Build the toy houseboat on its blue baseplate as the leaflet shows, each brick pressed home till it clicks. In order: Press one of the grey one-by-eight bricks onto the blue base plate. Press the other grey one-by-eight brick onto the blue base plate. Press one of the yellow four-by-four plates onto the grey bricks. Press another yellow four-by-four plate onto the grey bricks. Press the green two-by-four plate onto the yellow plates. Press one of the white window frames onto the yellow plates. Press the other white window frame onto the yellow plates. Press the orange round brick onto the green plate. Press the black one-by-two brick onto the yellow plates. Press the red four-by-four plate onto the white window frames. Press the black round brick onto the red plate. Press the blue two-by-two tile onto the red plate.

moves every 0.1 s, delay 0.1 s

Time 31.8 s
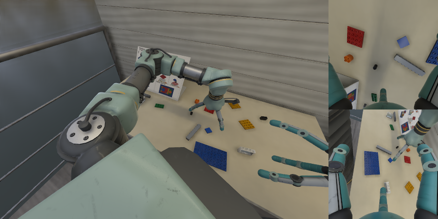C549 R578578277442556559573503569142t500418647i571541647m429541647e623588188 L564616344520597514527509404142t500607629i595445629m405445629e487553360

L499499499498489498500
L499499499495476496500
L499499499492459494500
L500498500489448492500
L500498500488439491500
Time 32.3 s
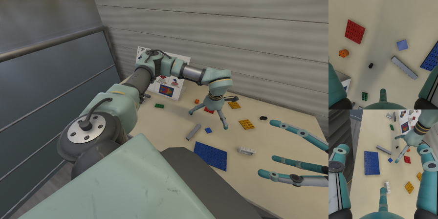C549 R578578277442556559573503569142t500418647i571541647m429541647e623588188 L564616344520597514555501416142t500609627i595445629m406445629e486556360

L499499500487435490500
L499499499486433490500
L499499499486432490500
L499499499486432490500
L499499499487432490500
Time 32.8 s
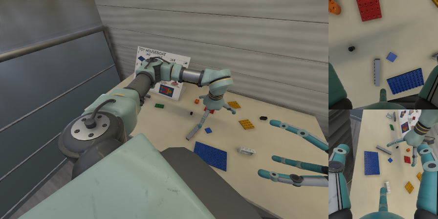C549 R578578277442556559573503569142t500418647i571541647m429541647e623588188 L564616344520597514598480498142t500609627i595445629m406445629e486564359

L499499499487434490500
L500499499487436491500e504511497
L500499499488443491500
L498497500490451493500t500496503i496503503m504503503e500500500
L490487503494465493500t500488510i489507509m511507509
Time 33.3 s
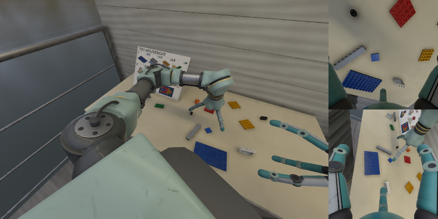C549 R578578277442556559573503569142t500418647i571541647m429541647e623588188 L564616344520597514556477580142t500609627i595445629m406445629e486570358

L480474507498477494500t500488510i489507509m511507509
L467462512501484494500t500488510i490506508m510506508
L457456515502486494500t500489508i493504505m507504505
L451454518503486494500t500495503i493504505m507504504
L448455518504485494500t500496502m505503503
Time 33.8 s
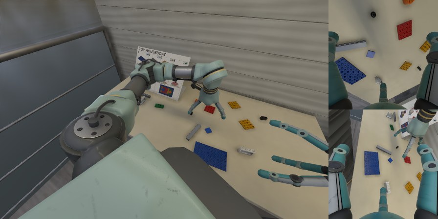C549 R578578277442556559573503569142t500418647i571541647m429541647e623588188 L553604348524595519524475594142t500591642i581453640m419454640e473562362

L447457519505485495500t500496501i491505504m509505504
L446459519505484497500t500499501i498501501m501500501
L445462520504484498500t500496501i491505504m506503503
L443466521504484500500t500485506i481511507m519511507
L441473522502484501500t500498501i498501501m502501501
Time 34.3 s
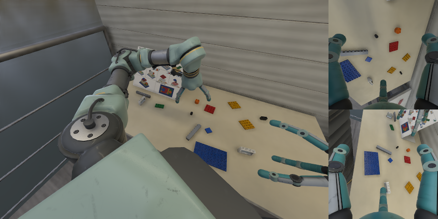C549 R578578277442556559573503569142t500418647i571541647m429541647e623588188 L531587357524592531501468595142t500586643i572459645m427458645e451552361

L439482523501485501500t500505499i508495497m493496497
L439499522500485501500
L442516521500484501500t500505498
L451536516500484500500
L463550509500485499500
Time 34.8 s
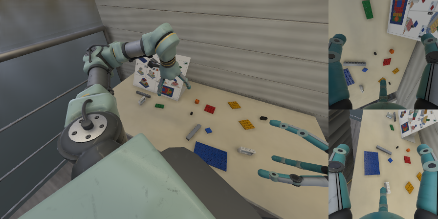C549 R578578277442556559573503569142t500418647i571541647m429541647e623588188 L508584366516592536482467593142t500588644i575456644m425457644e432550356

L479560500499486497500
L494563491497486496500i501500499
L510560481494486495500
L523554474490486494500
L535544467486486495500
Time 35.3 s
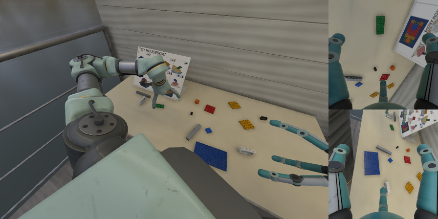C549 R578578277442556559573503569142t500418647i571541647m429541647e623588188 L501610366512593535459472587142t500589643i576456643m424456643e425558352

L543535462483486497500e550530518
L548526458482486499500e561529518
L551520457483486501500
L552515457484485504500
L552513458485485506500
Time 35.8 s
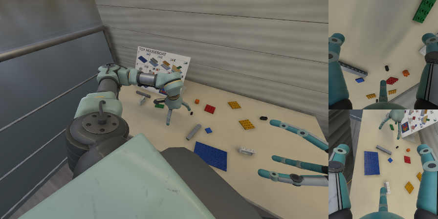C549 R578578277442556559573503568142t500418647i571541647m429541647e623588188 L517623351510598517443492581142t500589643i577456643m424456643e443568357

L545513463488487506500
L535512471491490506500
L520508482495494504500
L509504491497497502500
L502500497499499500500
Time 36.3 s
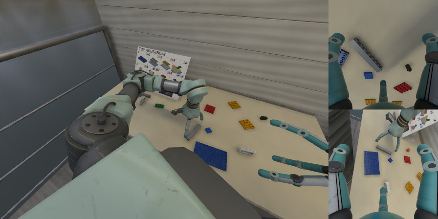C549 R578577277442556559573503569142t500418647i571541647m429541647e623588188 L534629336499600501429499570142t500589643i577456643m424456643e469577359

hold
hold
hold
L500509499
L500518499
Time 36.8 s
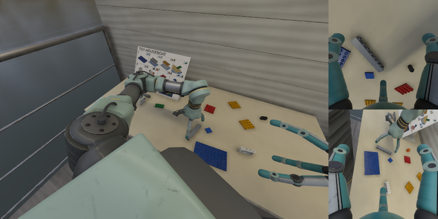C549 R578577277442556559573503569142t500418647i571541647m429541647e623588188 L535630336500600500429500570142t500589643i577456643m424456643e469578358

L500525499500499500500
L500524499
L500516499
hold
hold
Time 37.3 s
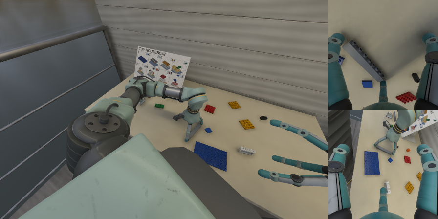C549 R578577277442556559573503569142t500418647i571541647m429541647e623588188 L535639336500600500428500569142t500589643i577456643m424456643e468583357

L499499500t500494503i497502502m503502502
Li491505504m504502503
Lt500495503
Li498501502m504502502
Lt500498501i498501501m501501501
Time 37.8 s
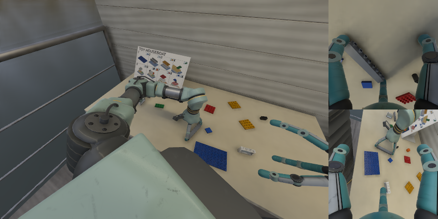C549 R578577277442556559573503569142t500418647i571541647m429541647e623588188 L535639336500600500428500569142t500583646i571460646m427458646e468583357

Lt500497500
Lt500497500i498501501m501501501
Lt500498501i494503503m507503503
Lt500495502i489506504m512506504
Lt500493503i486508505m515508505
hold
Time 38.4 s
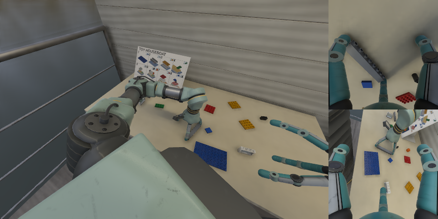C549 R578577277442556559573503569142t500418647i571541647m429541647e623588188 L535639336500600500428500569141t500577648i570463647m429462647e468583357

Li486505504
L500498499
L500491499
L500481499
L500470499
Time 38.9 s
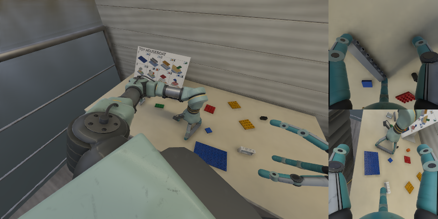C549 R578577277442556559573503569142t500418647i571541647m429541647e623588188 L535637336500600500428500569138t500573650i569465648m429464647e468582357

L499462499t500499500
L499458499
L499457499
L500457499
L500457499
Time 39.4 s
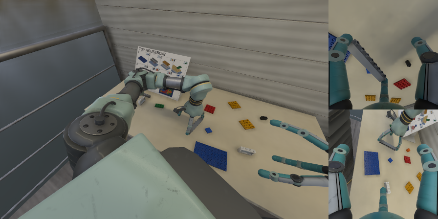C549 R578577277442556559573503569142t500418647i571541647m429541647e623588188 L535620336500600500428500569137t500572650i569465648m429464647e470572360

L500457499
L499460499
L499466499
L499474499
L499484499
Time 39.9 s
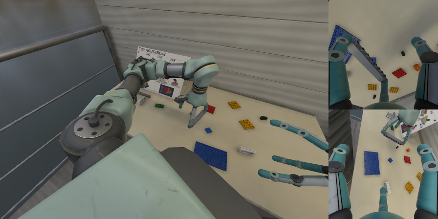C549 R578577277442556559573503569142t500418647i571541647m429541647e623588188 L535606336500600500428500569137t500572650i569465648m429464647e472564361

hold
hold
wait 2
L499501499499500501500
L498504497498498504500
L496510494495495509500e510500499
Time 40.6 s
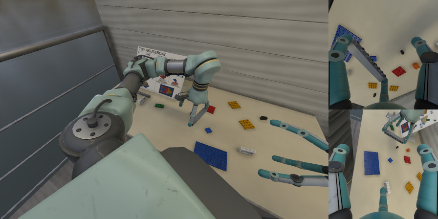C549 R578577277442556559573503569142t500418647i571541647m429541647e623588188 L535604336499600499428500569137t500572650i569465648m429464647e473562362

L494515490492491514500e514499499
L492520487490487519500e519499498
L489523485489484524500e524500497
L487523484489481529500e529499496
L486522484490477534500e532498495
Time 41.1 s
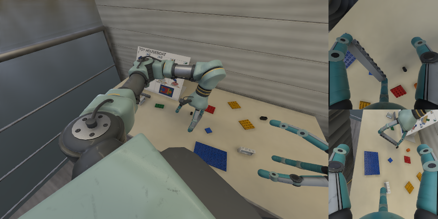C549 R578578277442556559573503569142t500418647i571541647m429541647e623588188 L531612330472594483418486556137t500572650i569465648m429464647e480562361

L486519485493474537500e534496494
L487516487496472539500e537496492
L490513490499471539500e536495491
L493509494503470539500e535494490
L497506498506469537500e535494489
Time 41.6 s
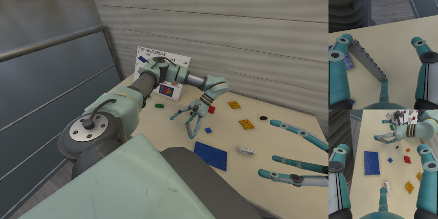C549 R578578277442556559573503569142t500418647i571541647m429541647e623588188 L525619325438566458422442523137t500572650i569465648m429464647e494560358

L502503502509470535500e534494488
L505501505511471532500e532492488
L508501507512474528500e528493488
L510499509513477523500e524493489
L510498509512480518500e522495491
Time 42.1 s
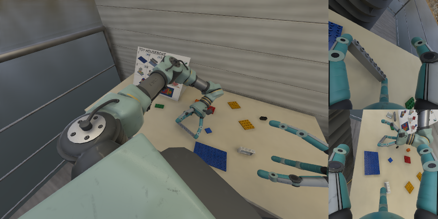C549 R578578277442556559573503569142t500418647i571541647m429541647e623588188 L527620326434543439455412486137t500572650i569465648m429464647e506557354

L509497509511484514500e518495492
L507498507508488510500e514497493
L505497504505493506500
L502498502503496503500
hold
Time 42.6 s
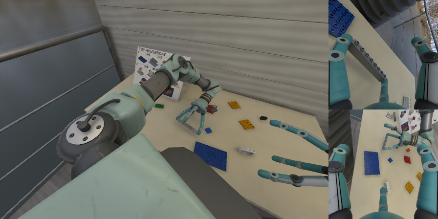C549 R578578277442556559573503569142t500418647i571541647m429541647e623588188 L531619329439541433472409470137t500572650i569465648m429464647e510555351

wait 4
L498499498
hold
hold
hold
L498509498
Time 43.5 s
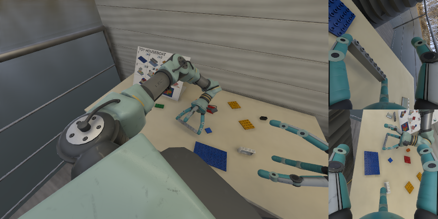C549 R578578277442556559573503569142t500418647i571541647m429541647e623588188 L531619329439541432473409469137t500572650i569465648m429464647e510555352

L498520498
L498525498
L498523499
L498518499
L498514499i488503503m513504504
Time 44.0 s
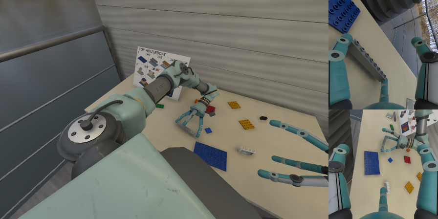C549 R578578277442556559573503569142t500418647i571541647m429541647e623588188 L530628329439541432473409469137t500572650i569465648m429464647e512562350

L499508499t500504498i492501502m508501502
Lt500511496i501495499m500496499
Lt500515494i507492496m495493496
Lt500512495i508491495m495493496
Li506493495m495494496
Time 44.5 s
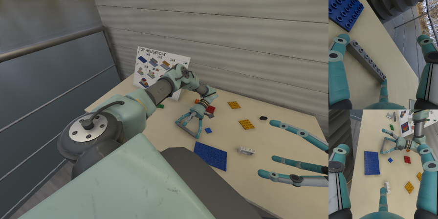C549 R578578277442556559573503569142t500418647i571541647m429541647e623588188 L531630329439541432473409469142t500584645i573460646m426459645e512564349

Li503496498m498497499
hold
Li502497499
hold
Li501496498
L498499499501500500500
hold
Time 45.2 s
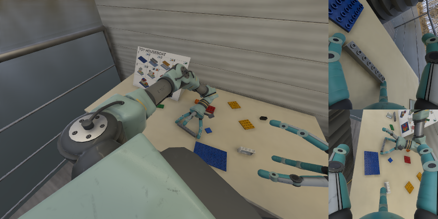C549 R578578277442556559573503569142t500418647i571541647m429541647e623588188 L531630329439541432473409469142t500588643i576457643m423456643e513564349

Lm501499499
Li501496499
Le501506499
Lm499500500e496512501
Li501495498e493514501
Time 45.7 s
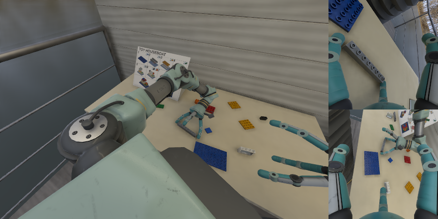C549 R578578277442556559573503569142t500418647i571541647m429541647e623588188 L530630329439542433472409469142t500588643i577457643m424455643e511565350

Le493516501
Le494515500
L499498498e493515500
L497491497503500498500
L496482496507500495500i500496499
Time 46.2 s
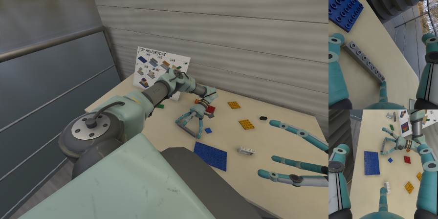C549 R578578277442556559573503569142t500418647i571541647m429541647e623588188 L530629329439542433472409468142t500588643i577454642m423456643e506570351

L495472495510500491500i500498500
L495467494512500489500i500502501e463497515
L495469494511500490500i499504501e466507510
L496475496509500492500e474513505
L497484498506499495500e487510502
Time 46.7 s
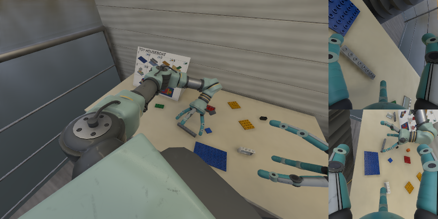C549 R578578277442556559573502569142t500418647i571541647m429541647e623588188 L529619327446560441460420455142t500588643i576456643m423456643e492570357

hold
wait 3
Lm501500500
Lt500498501i499501501m502501501
Lt500496503i497502503m504502503
Lt500494503i496503503m505503503
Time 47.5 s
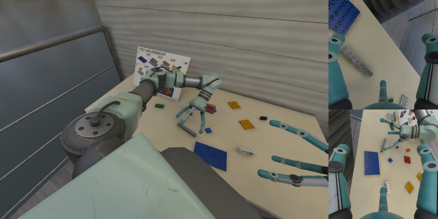C549 R578578277442556559573503569142t500418647i571541647m429541647e623588188 L529617327447562442459422453142t500588643i576456643m424456643e490571357

Li496502503m504503503
Lt500497501
Li498501501
hold
hold
L499499499498504496500t500492500i493504500m508504500
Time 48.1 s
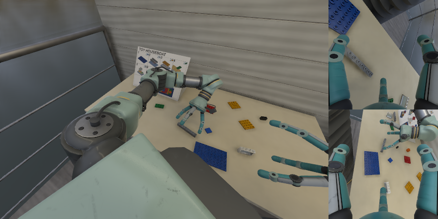C549 R578578277442556559573503569142t500418647i571541647m429541647e623588188 L529617327447562442459422453142t500582646i571459647m429459647e490571357

L500499499497508491500t500488500i489506500m511506500
L500499499495512487500t500489500i490506500
L500499499494514484500t500492500i491506500m509505500
L499500500493515483500t500494500i490506500m509505500
L499500500493516482500t500495500i490506500m510506500
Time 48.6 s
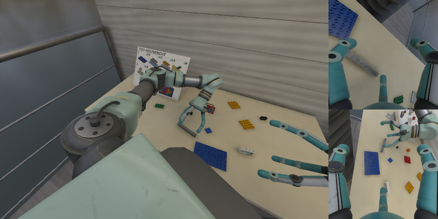C549 R578578277442556559573503569142t500418647i571541647m429541647e623588188 L529617327449567446442427464117t500567647i557467647m442467647e489571357

L499501500493517483500t500494500i490505500m509505500
L500501500493517483500t500493500i490505500m509505500
L500501500494517483500t500492500i490506500m510506500
L500501499494517483500t500492500i490506500m510506500
L499501499495518484500t500492500i490506500m510506500
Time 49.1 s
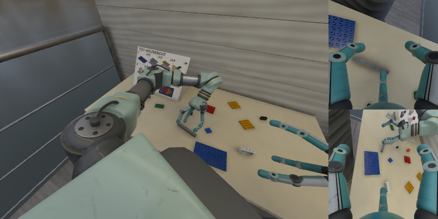C549 R578578277442556559573503569142t500418647i571541647m429541647e623588188 L529619328455575451417444491084t500555647i540477647m458476647e485570358

L499501499495519484500t500492500i490506500m510506500
L500501500495519484500t500492500i489506500m511506500
L500501500495519485500t500489500i489506500m511506500
L500501500495519485500t500488500i495503500m510506500
L499501500495519485500t500488500i495503500m505503500
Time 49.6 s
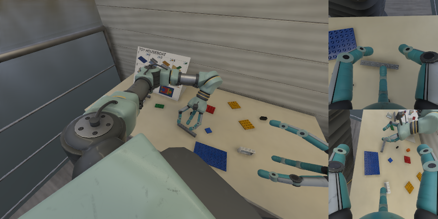C549 R578578277442556559573503569142t500418647i571541647m429541647e623588188 L530620328460580456409463516054t500542647i527485647m472484647e483569359

L499502500496520485500t500487500m504502500
L500502500496520486500t500498499i496502499m504502499
L500502500497520486500t500496498i492505497m508505497
L500501500497520487500t500499500i499501500m501501500
L500501500497521487500t500494500i497502499m503502499
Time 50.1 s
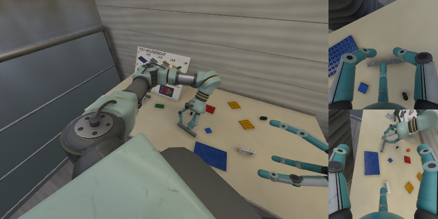C549 R578578277442556559573503569142t500418647i571541647m429541647e623588188 L530621329465586462412484544035t500531646i520489645m481489646e481568360

L499502499497521487500t500492499i494503498m506503498
L499502499498521487500t500499500i502499500m498499500
L499502500498521487500t500500501i504498502m495497502
L500502500498522488500m494497502
L500502500498522488500i503498501
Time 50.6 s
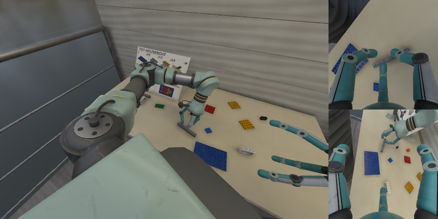C549 R578578277442556559573503569142t500418647i571541647m429541647e623588188 L530622329471591469428501570034t500526646i521488646m479488646e478567360

L500502499499522488500i501499500
L500502500499522489500
L499502500500523489500
L500502500500523490500
L499503499500523490500
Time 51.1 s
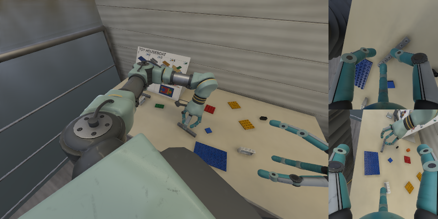C549 R578578277442556559573503569142t500418647i571541647m429541647e623588188 L531624330478595477459513590036t500526647i522487647m478487647e475566361

L500503499500523490500
L500503500501523490500
L500502500501523491500
L499502500501523491500
L500502500502523492500
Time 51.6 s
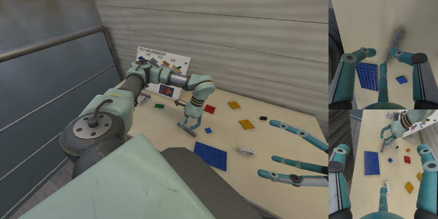C549 R578578277442556559573503569142t500418647i571541647m429541647e623588188 L531626330484597483490516598036t500526647i522487647m478487647e474565361

L500503500502523492500
L500503499502524492500
L499503499502524493500
L499502499503524493500
L500503500503523493500
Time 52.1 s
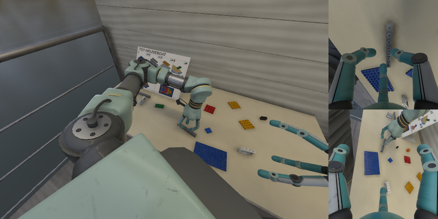C549 R578578277442556559573503569142t500418647i571541647m429541647e623588188 L531627330491599490526512596036t500526647i522487647m478487647e472564361

L500503500504523493500
L500503500504524494500
L499503499504524495500
L500502500504521495500
L500502499503516496500
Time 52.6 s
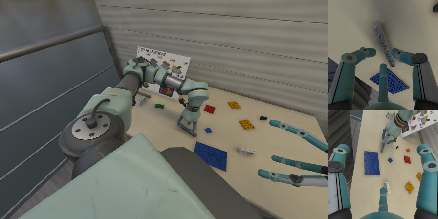C549 R578578277442556559573503569142t500418647i571541647m429541647e623588188 L532629331498600498561503579036t500526647i522487647m478487647e470562362

L500501500502510498500
L499500499
hold
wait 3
L500498500
hold
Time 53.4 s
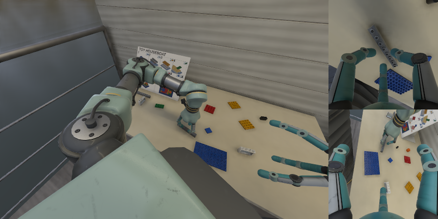C549 R578578277442556559573503569142t500418647i571541647m429541647e623588188 L532630331500600500567501574036t500526647i522487647m478487647e469562362

hold
hold
L500507499
L500515499
L500521499
L500519500
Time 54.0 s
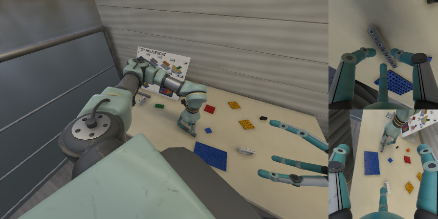C549 R578578277442556559573503569142t500418647i571541647m429541647e623588188 L532632331499600500567501574036t500526647i522487647m478487647e470563362

L499513500
hold
hold
Lt500495500i496502500m504502500
Lt500487500i490506500m511506500
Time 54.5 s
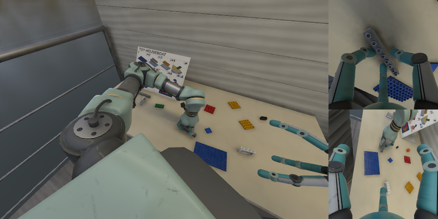C549 R578578277442556559573503569142t500418647i571541647m429541647e623588188 L532637331499600500567501574036t500526647i522487647m478487647e470566361

Lt500487500i490506500m511506500
Lt500497499i496502499m504502499
Lt500491494i489508492m511508492
Lt500483489i480514485m520514485
L500499499t500478487i477515483m523515482
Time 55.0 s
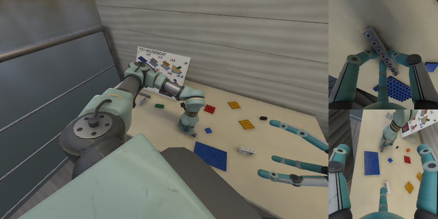C549 R578578277442556559573503569142t500418647i571541647m429541647e623588188 L532637331500600500567501574018t500518647i514491646m487491646e470566361

Lt500479488i483513487m517513486
L500498499t500477488i485513488m515514488
L500496499t500478488
L499492499
L499487499i485514488
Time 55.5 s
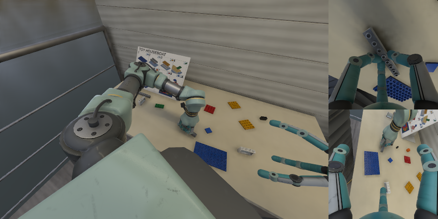C549 R578578277442556559573503569142t500418647i571541647m429541647e623588188 L532637331499600500567501574009t500518646i506492642m495492642e470566361

L499483500
L500486500
hold
hold
hold
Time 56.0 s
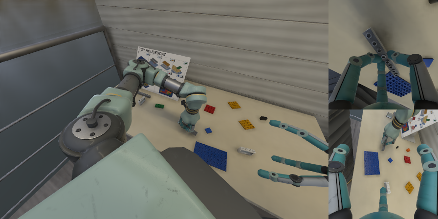C549 R578578277442556559573503569142t500418647i571541647m429541647e623588188 L532633331500600500567500574009t500518646i506492642m495492642e470564362

L500495499501505499500
L501491498502511498500
L503488497503517497500
L506487495504521496500
L509489494504523496500
